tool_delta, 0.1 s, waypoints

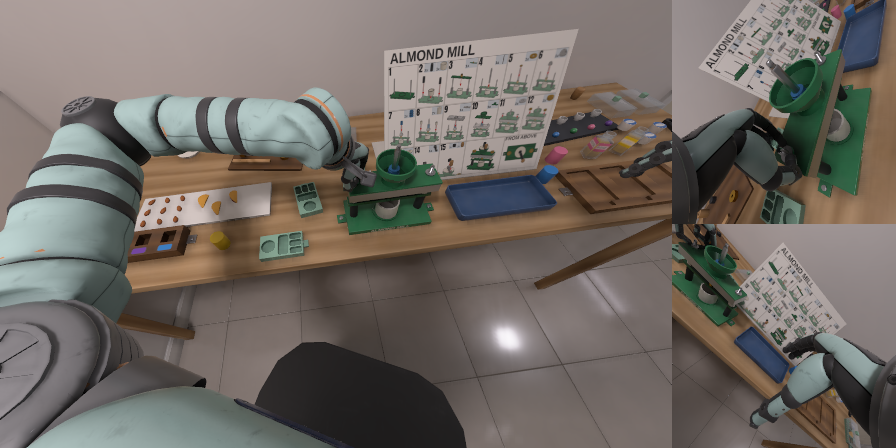R 381 228 169, 0 100 0, -11 0 99, 81, tips 13 -10 103, 20 88 104, 5 89 105. L 20 342 326, 1 100 0, -46 0 -89, 7, tips 15 -24 92, 15 -51 92, 6 -38 53. Base. Head 17 46. Camera 469, -5 84 55, 100 6 0

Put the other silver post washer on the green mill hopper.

Rt500500500i500500500m500500500 L500500504500500499493t501490495i502509495m500500500 B500501500 E499499
